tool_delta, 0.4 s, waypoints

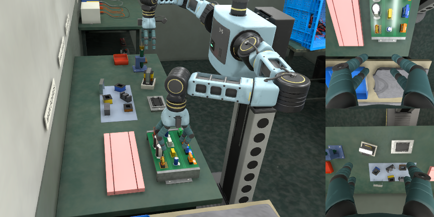R -51 549 1520, 0 100 0, 19 0 -98, 112, tips 19 -66 131, 19 66 131, -19 66 131, -19 -66 131. L 59 620 804, 0 100 0, 98 0 18, 50, tips 18 33 131, 19 -33 131, -19 -33 131, -19 33 131. Base. Camera 826, 2 52 85, 100 -4 0

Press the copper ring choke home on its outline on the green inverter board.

done
